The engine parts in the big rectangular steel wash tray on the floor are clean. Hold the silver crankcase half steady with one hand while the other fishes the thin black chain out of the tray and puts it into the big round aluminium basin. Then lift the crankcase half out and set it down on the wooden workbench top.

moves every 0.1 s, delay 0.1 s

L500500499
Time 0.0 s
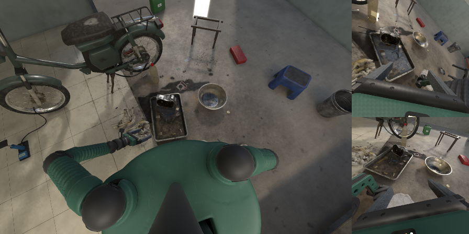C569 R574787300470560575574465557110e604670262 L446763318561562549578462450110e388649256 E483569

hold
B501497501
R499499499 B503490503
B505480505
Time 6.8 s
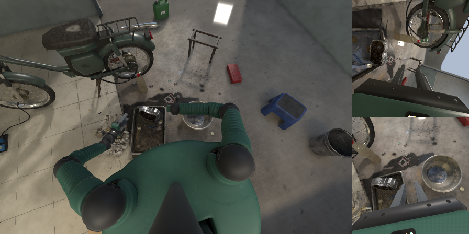C569 R502761369498591542600504498027e569662319 L412754351529539588512408537034e394658255 E483569

hold
Re501502501 Le498501499
R501498500
Re503505502 L500497500e495502498
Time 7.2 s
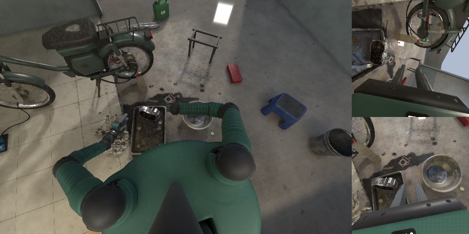C569 R501760369498591542600504498027e569662319 L412754351529539588512408537034e393657255 E483569

Re503507502 Le493502497
Re504508503 Le492503496
Re503507503 Le493503496
Re503508503 Le493503496
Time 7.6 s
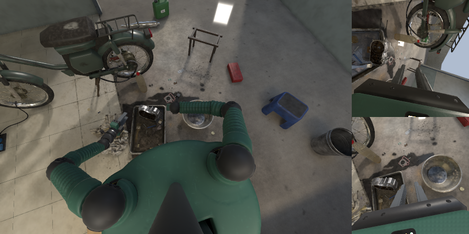C569 R502755369498591542600504498027e571660319 L412749351529539588512408537034e391654253 E483569

Re504509503 Le492504496
Re505510504 Le491505495
Re505511504 Le491505495
Re504511504 Le492505494
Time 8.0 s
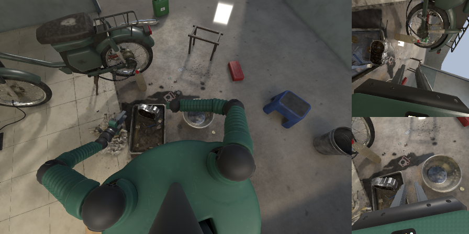C569 R502748369497591542600504498027e573656321 L412742351529539588512408537034e387648251 E483569

Re504511503 Le493505494
Re503511503 Le493506494
Re503511504 Le494506495
Re503511504 Le494506495
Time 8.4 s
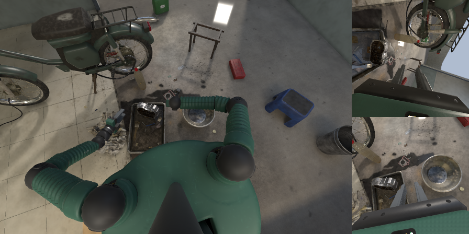C569 R502740369498591542600504498027e575653322 L412733351529539588512408537034e384642248 E483569

Re503511504 Le494506495
Re503512504 Le495506494
Re503512503 Le495507494
Re502512503 Le496506495
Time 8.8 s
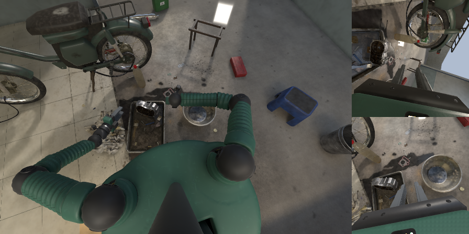C569 R502731369498591542600504498027e577648324 L412724351529539588512408537034e381635245 E483569

Re502511503 Le496506495
Re502511503 Le496506495
Re501511503 Le497506495
Re501510503 Le497506496
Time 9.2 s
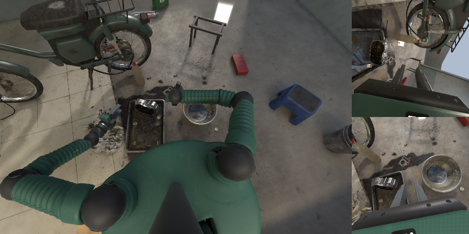C569 R502722369497591542600504498027e578645325 L412715351529539587512408537034e379629242 E483569

Re501510503 Le498506496
Re501511503 Le498506496
Re501511503 Le498506496
Re501512503 Le498506496
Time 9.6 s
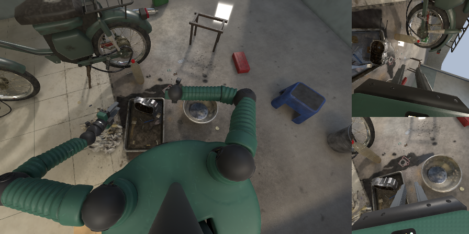C569 R502714369498591542600504498027e579641326 L412707351529539588512408537034e378623240 E483569

Re500511502 Le499505497
Re500508502 Le499505498
Re500506502 L501499500e500504499
R500500500
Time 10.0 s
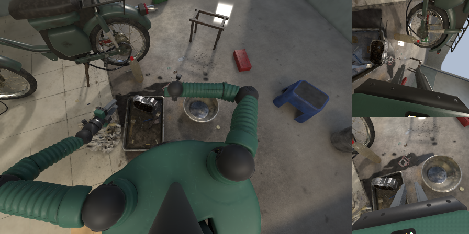C569 R502706369498591542600504498027e580637327 L412699351529539588512408537034e377618238 E483569

Re499504501 Le500503499
hold
hold
hold
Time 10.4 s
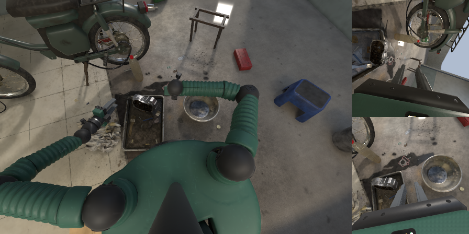C569 R502704369498591542600504498027e580637327 L412697351529539588512408537034e377616237 E483569

hold
R501500499
R501503499e500505500 L501502499e500505500
R500508500e499510500 L500508499e500510500
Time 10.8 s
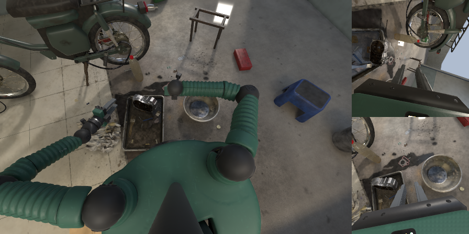C569 R502704369498591542600504498027e580637327 L412697351529539588512408537034e377616237 E483569

R500513500e499515500 L500513500e500515501
R500517500e499518500 L501518500e500519502
R501523499e499521500 L501523500e500524502
R501523499e499522500 L500522500e500524501
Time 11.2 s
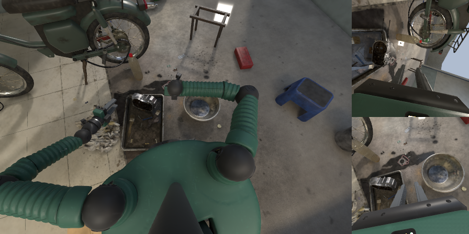C569 R501705369498591542600504498027e580636327 L412698351529539588512408537034e377616237 E483569

R500520500e499522500 L500519499e500521500
R500518500e499520500 L501518499e500520500
R500517500e499519500 L501517499e500519501
R501516500e500518500 L500516500e500518501
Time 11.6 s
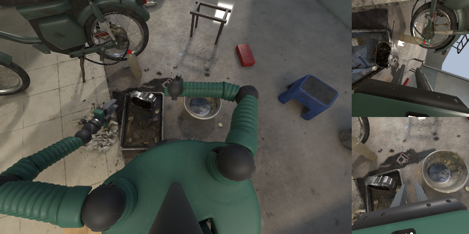C569 R502706369498591542600504498027e580637327 L412699351529539588512408537034e377617237 E483569

R501517500e500519500 L500517500e500520501
R500518500e499520501 L501518500e500520501
R500519499e499521501 L501519500e500521501
R500521499e499522500 L500521500e500523501
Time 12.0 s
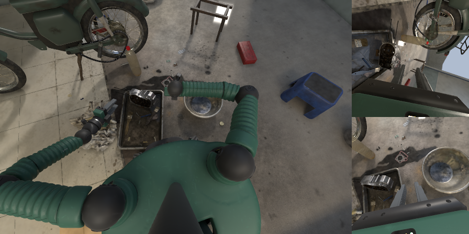C569 R502705369498591542600504498027e580636327 L412699351529539588512408537034e377616238 E483569

R500520500e499521500 L500519499e500521500
R500519500e499520500 L500518499e500520500
R501516500e500519500 L500516500e500519500
R501517500e500519500 L500517500e500520501
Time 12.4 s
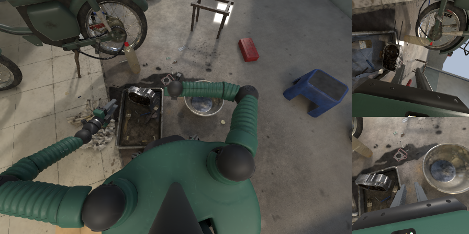C569 R501706369498591542600504498027e580637327 L412699351529539588512408537034e377617238 E483569

R500518500e499520500 L501518500e500520501
R500518500e499519500 L501517500e500519501
R500516500e500518500 L500516500e500518501
R501515499e500518501 L500515499e500518500
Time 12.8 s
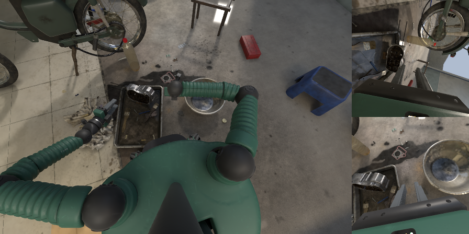C569 R501706369498591542600504498027e580637327 L412699351529539588512408537034e377617238 E483569

R500513499e500518501 L500513499e500516499
R500508500e500513501 L500508500e500511499
Le500505500
hold
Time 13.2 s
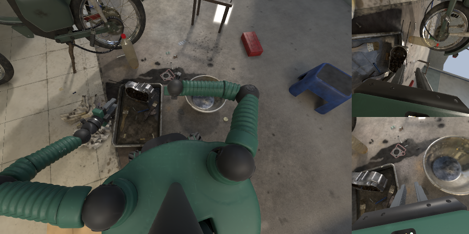C569 R501703369498591542600504498027e580636327 L412697351529539588512408537034e377616237 E483569

hold
hold
hold
R496501499 L502502505
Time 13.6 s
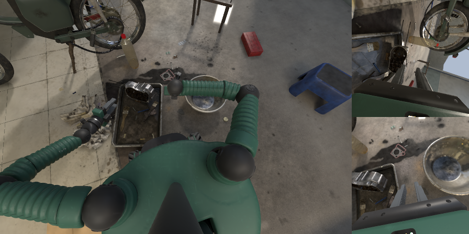C569 R501703369498591542600504498027e580636327 L412697351529539588512408537034e377616237 E483569

R491502499 L504505513
R482503498 L506511523
R474504498 L508517530
R467506497 L508519531500499501500
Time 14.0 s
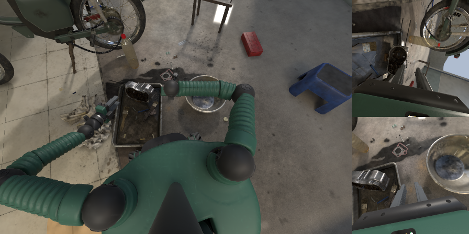C569 R496705369498591542600503498027e576637329 L414701358529539587512408537034e378620242 E483569

R463506497 L508518529
R462506497 L508517527
R463506496e463507503 L508518527
R466506496e466507501 L507518527
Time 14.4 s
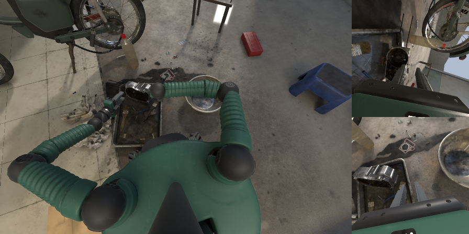C569 R480708368498591542600503498027e561639332 L418709371528539588512408537034e382629254 E483569

R470505497e470505500 L507518525
R478503498 L506515520
R487501499501499500500 L504510514
R494499499 L502504507
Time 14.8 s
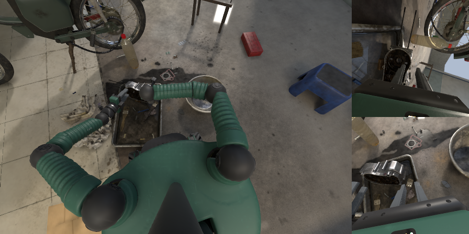C569 R469711366498591542600503498027e548641333 L421717381528539588512408537034e388637264 E483569

hold
hold
hold
R500501501500500501503 L502500504
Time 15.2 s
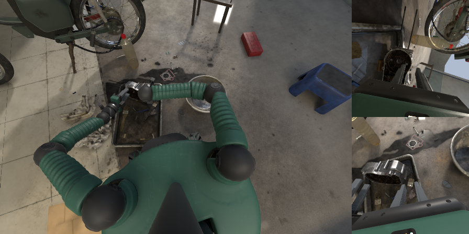C569 R468711366498590543600503498027e547641333 L421718382528539588512408537034e389638266 E483569

R500503501501500500500 L503501508
R500506502502500500500 L505504514
R500509503503499500500 L507505518
R500514504505499500500 L507505518
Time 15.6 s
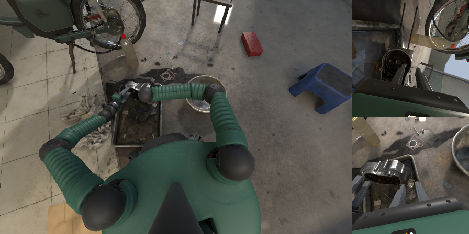C569 R468713367498590544600503499030e546642332 L423720386528539588512408537034e392640269 E483569

R499517505506499500500 L505504515
R499519506506499501500 L504505513
R499519506505499501500 L504504513
R499515504505499500500 L504503511
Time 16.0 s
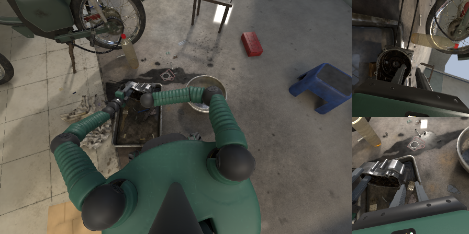C569 R467721369497586551600503500030e545645331 L425723393528539588512408537034e397642276 E483569

R499511503504499500500 L503502508500500500466
R500507502503500500500 L501501505
R500504501
L500498500
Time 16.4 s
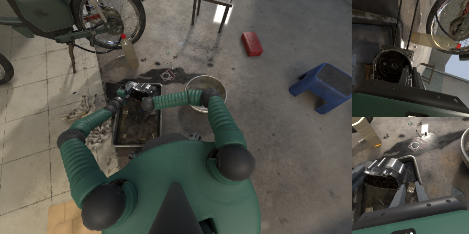C569 R467726371497583556600503501030e544648330 L426724396528539588512408537008e401643280 E483569

hold
hold
hold
L500498500
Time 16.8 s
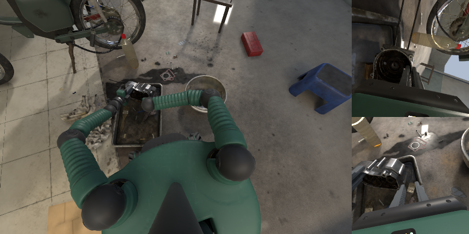C569 R467727371497583556600503501030e544648330 L426724396529539588511408537008e401643280 E483569

R500501502 L498498500
R499507506 L496497501
R499513510 L492497503500500502500
R499517513501499500500 L490497503
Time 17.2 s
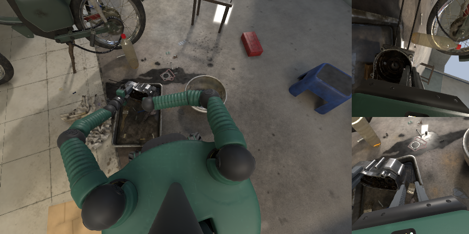C569 R467729372497583556600503501030e543648329 L425724396529539587510408538008e402643280 E483569

R499519514 L490497503
R499519514 L491497503
R499516513 L493497503
R499514510
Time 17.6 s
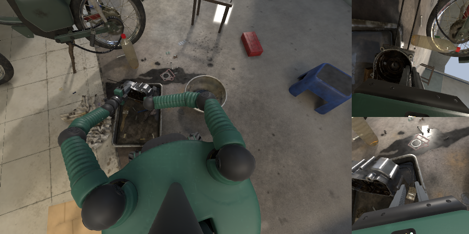C569 R466738378497583556600502502030e540651327 L422724397529539587511408538008e403642281 E483569

R500512509e492501498
R500511509e491498499
R499510509
R499509507
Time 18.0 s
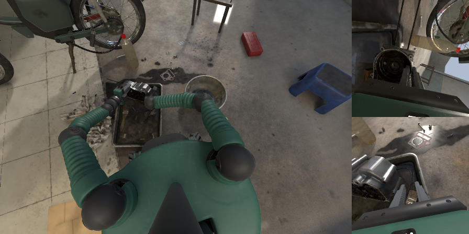C569 R466744383497583556600502502030e536652326 L422724397529539587511408538008e403642282 E483569

R500506505
hold
hold
hold
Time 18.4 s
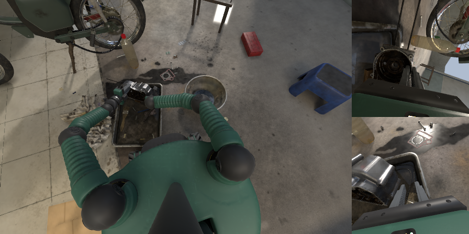C569 R466747384497583556600503502030e534653325 L422724397529539587511408538008e403642282 E483569

hold
hold
hold
R499498500
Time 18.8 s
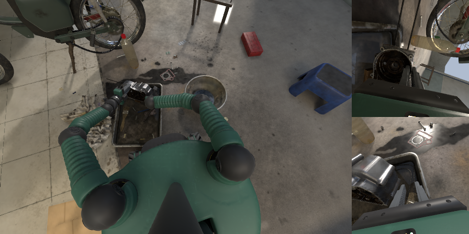C569 R466747384497583556600503502030e534653325 L422724397529539587511408538008e403642282 E483569

hold
hold
hold
R500499501
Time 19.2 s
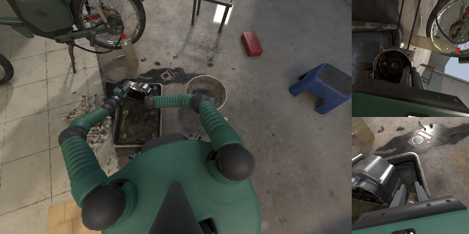C569 R466747384497583556600503502030e534653325 L422724397529539587511408538008e403642282 E483569

R500500502
R501501502
R501502502
R501503502
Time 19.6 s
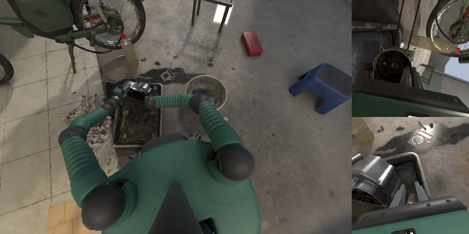C569 R466748385497583556600502502030e533654325 L422724397529539587511408538008e403642282 E483569

R500503502
R500503502e494497500
R500503501e493495501
R500502502
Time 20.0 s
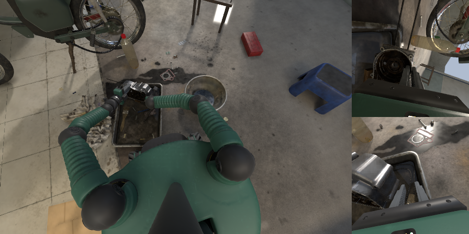C569 R466750386497583556600503502030e531653325 L422724397529539587511408538008e403642282 E483569

R500502502
R500503501
R500503502
R500503501
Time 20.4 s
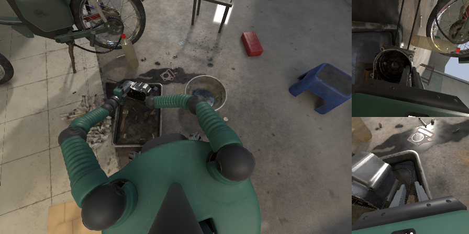C569 R466752387497583556600503502030e530653324 L422724397529539587511408538008e403642282 E483569

R500503501
R500503501e494499499
R500505502499500501500e492498499
R500499500500500501500e502503499 L500499500500500500500
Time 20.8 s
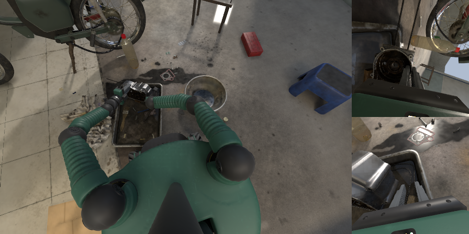C569 R466753388497583556600502502031e528653324 L421724398529539587511408538008e403642282 E483569

R501499499e505505499
Re502504499
L501498499
hold
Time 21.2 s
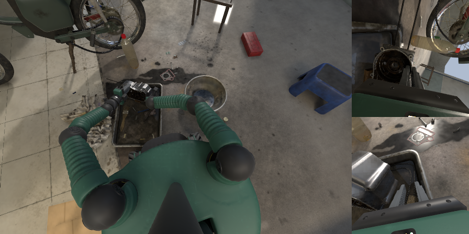C569 R466753387497583556600503502030e529654324 L421724398529539587510408538008e403642282 E483569

hold
R500499500499500500500
R500500500499500500470 L501498500
hold
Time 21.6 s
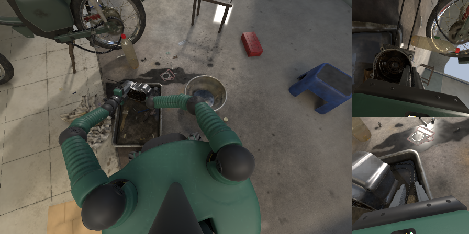C569 R466753387497583556600502502030e529654324 L421724397529539587510408538008e403642282 E483569

Re498498501
R499500499500500501500
hold
hold
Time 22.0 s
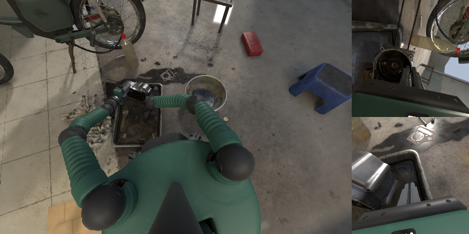C569 R466753388497583556600503502005e528653324 L422724398529539587510408538008e403642282 E483569

R500499503502499500500
R499498507505497500500
R500497514509496499500
R500496517513495498500
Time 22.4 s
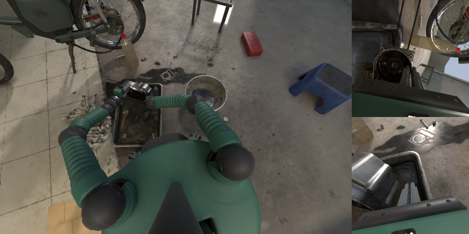C569 R466753389496580559600502505005e528653324 L422724397529539587510408538008e403642282 E483569

R500493518513494499500
R499489516511495499500e496498499
R500483513507497499500e496490504
R500478510e501485508
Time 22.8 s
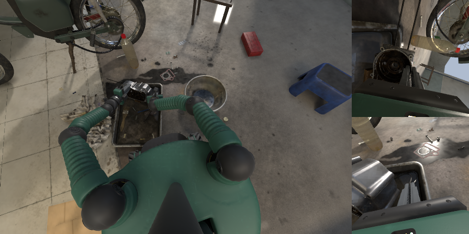C569 R465750396492570571599498512005e527654323 L422724397529539587510408538008e403642282 E483569

R501476507
R502473506
R503466504498501500500
R505459502496501500500
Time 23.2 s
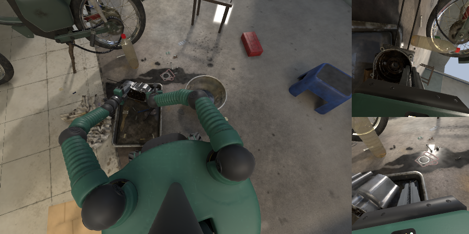C569 R466739399492569572599498512005e530647327 L422724397529539587510408538008e403642282 E483569

R506452499495502500500
R508448498494502500500
R509446498493502499500
R510446498493502499500
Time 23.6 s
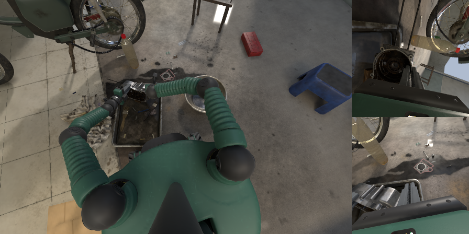C569 R469719399494574567599499510005e538633334 L422724397529539587510408538008e403642282 E483569

R513447497493502500500
R518448496492502500500
R526453495492502500500
R535459494492503499500e533475498
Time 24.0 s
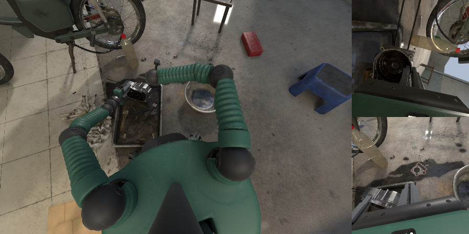C569 R475697398495581559600500508005e547617336 L422724397529539587510408538008e403642282 E483569

R543467493492503499500
R548475493492502500500
R551481492492502500500
R553485492493502500500
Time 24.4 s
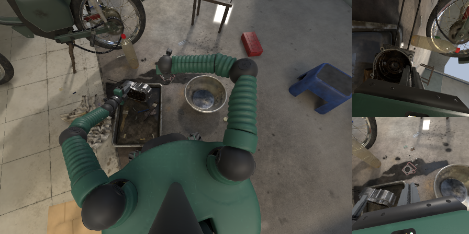C569 R494685395497587550600500505005e564606334 L421724397529539587510408538008e403642282 E483569

R554488492493502500500
R554490492493502500500
R555494492494502499500e539497480
R555498492495502499500
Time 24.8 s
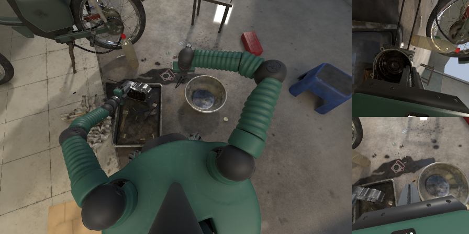C569 R517681391499591541600500502005e582601327 L421724397529539587510408538008e403642282 E483569

R554504492497501500500
R552509493
R550517493499500500500
R547523494
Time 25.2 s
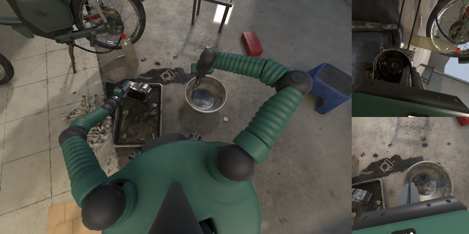C569 R540684388499593538600500501005e598601316 L421724397529539587510408538008e403642282 E483569

R538531495e520518484
R528538496e513524491
R517544498e506528498
R508546499e501530503
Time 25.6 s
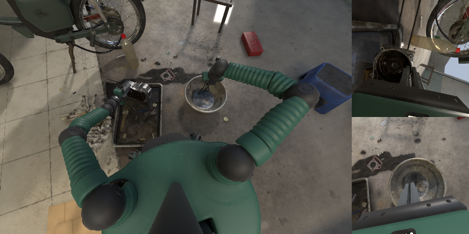C569 R555699386499593537600501502005e607608309 L421724397529539587510408538008e403642282 E483569

R503547499
R501548499
R501548499
R501546500
